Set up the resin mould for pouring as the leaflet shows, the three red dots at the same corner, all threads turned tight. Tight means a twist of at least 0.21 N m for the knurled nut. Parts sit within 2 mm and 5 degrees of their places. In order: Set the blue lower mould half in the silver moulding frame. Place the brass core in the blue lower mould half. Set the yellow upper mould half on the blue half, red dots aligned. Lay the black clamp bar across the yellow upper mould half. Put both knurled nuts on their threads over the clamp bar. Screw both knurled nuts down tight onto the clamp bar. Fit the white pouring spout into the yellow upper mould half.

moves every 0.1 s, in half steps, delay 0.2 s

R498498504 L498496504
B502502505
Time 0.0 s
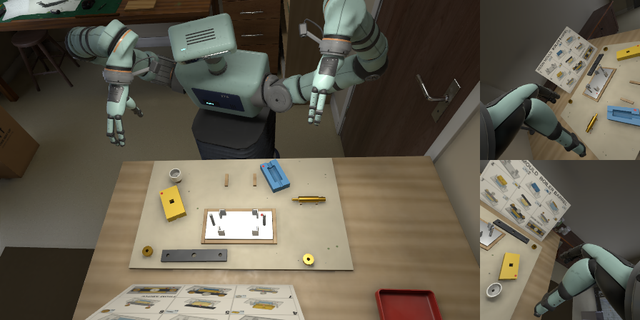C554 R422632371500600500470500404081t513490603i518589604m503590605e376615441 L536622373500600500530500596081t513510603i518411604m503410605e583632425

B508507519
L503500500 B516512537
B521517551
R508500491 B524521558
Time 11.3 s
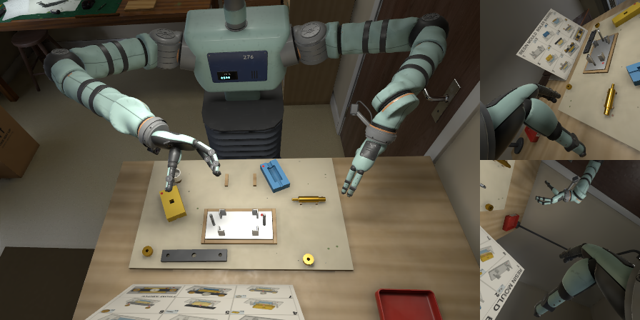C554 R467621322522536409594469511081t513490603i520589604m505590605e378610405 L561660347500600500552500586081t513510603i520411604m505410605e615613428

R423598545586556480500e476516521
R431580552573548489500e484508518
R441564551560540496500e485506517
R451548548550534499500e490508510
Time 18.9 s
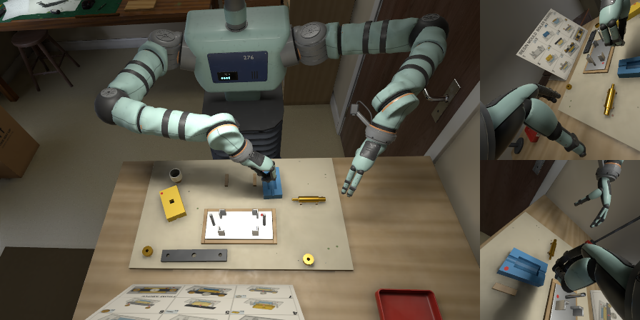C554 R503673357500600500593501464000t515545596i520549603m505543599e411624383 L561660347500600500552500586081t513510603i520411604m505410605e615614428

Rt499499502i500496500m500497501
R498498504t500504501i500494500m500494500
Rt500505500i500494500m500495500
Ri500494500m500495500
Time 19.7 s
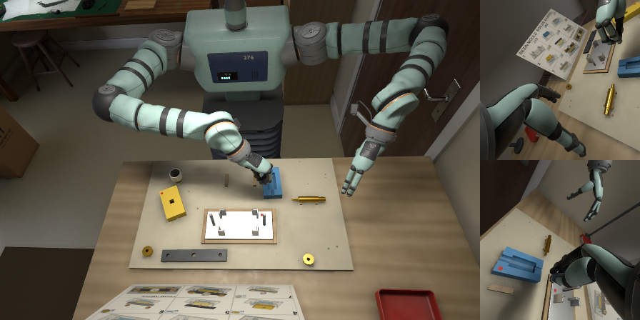C554 R503673356500600500591500459000t513535605i520545606m506544606e410622384 L561660347500600500552500586081t513510603i520411604m505410605e615614428

R498496504t500481500i500519500m500518500
Rt500481500i500518500m500518500
Rt500482500i500517500m500516500
Ri500511500
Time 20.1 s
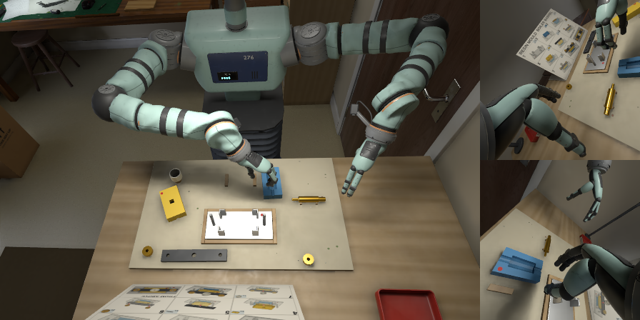C554 R503672356500600500591500459042t513513605i520567605m506567605e410621384 L561660347500600500552500586081t513510603i520411604m505410605e615614428

hold
Rt500498500
R501500504500496500500
R506506511500490500500
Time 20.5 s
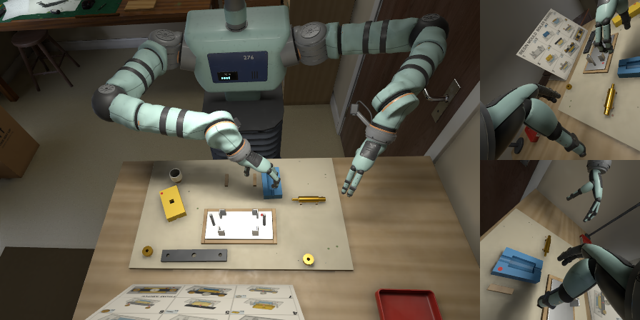C554 R503672356500600500591500459070t513498605i520580606m506580605e410621384 L561660347500600500552500586081t513510603i520411604m505410605e615614428

R513514520500478500500
R523526530499462498500
R533534535499452498500
R531536537500450500500
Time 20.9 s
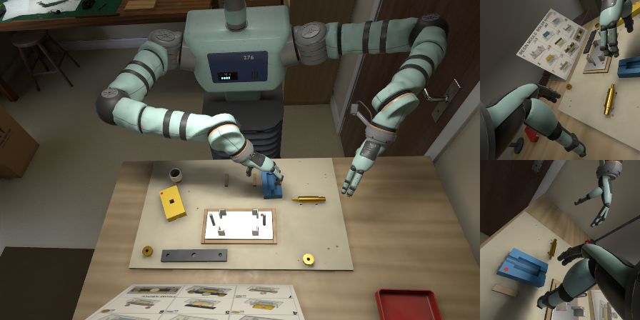C554 R505675359500600500596500471071t513498605i520581605m506580605e412624383 L561660347500600500552500586081t513510603i520411604m505410605e615614428

R525534531500460500500
R514530517500480500500
R503520508
R498508504
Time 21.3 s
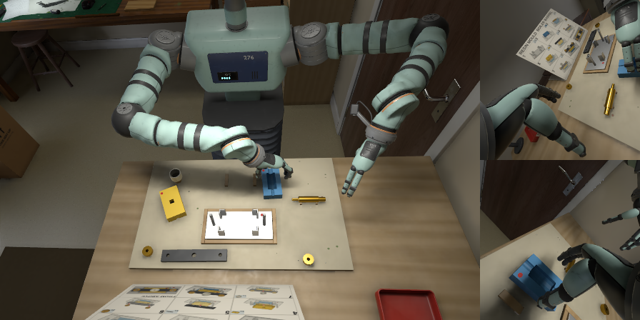C554 R512684365499600500600501503071t513498605i520581605m506580605e418634381 L561660347500600500552500586081t513510603i520411604m505410605e615614428

hold
hold
R500508503
R501518504499502498500
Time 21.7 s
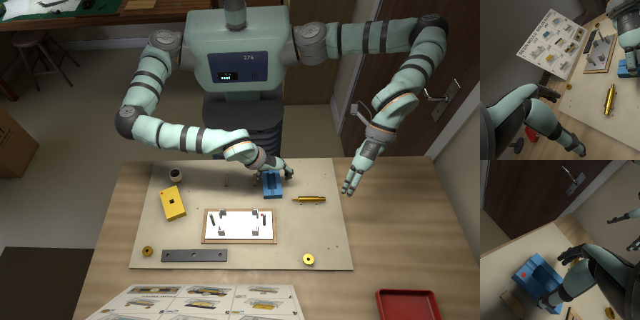C554 R512686366500600500600500504071t513498605i520581605m506580605e419637381 L561660347500600500552500586081t513510603i520411604m505410605e615613428

R499524506
R498524504t500502500i500498500m500497500
R497522502t500504500i500496500m500495500
R498518501i500496500m500495500
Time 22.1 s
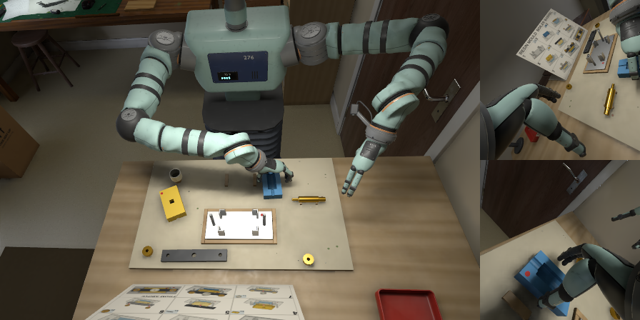C554 R513691366500600500600500503070t513498605i520581605m506580605e419639381 L561660347500600500552500586081t513510603i520411604m505410605e615614428

R500510503t500504500i500496500
Rt500502500i500499500
Rt500515500i499494500m500493499
Rt501524499i499490500m499489499
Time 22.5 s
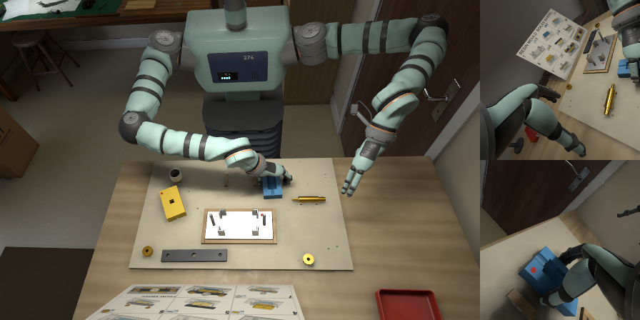C554 R513694366500600500600500503062t513501605i520576605m506575605e419642382 L561660347500600500552500586081t513510603i520411604m505410605e615614428

Rt502534495i499485499m499485497
Rt503537491i499483499m499482496
hold
Rt503540487i499477496m500477494
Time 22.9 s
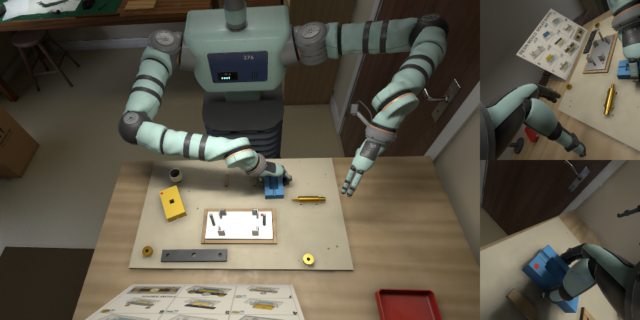C554 R513694366500600500600500503050t513509605i520572606m505572605e419642382 L561660347500600500552500586081t513510603i520411604m505410605e615614428

hold
hold
Ri498479496
R497496502
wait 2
R498480501
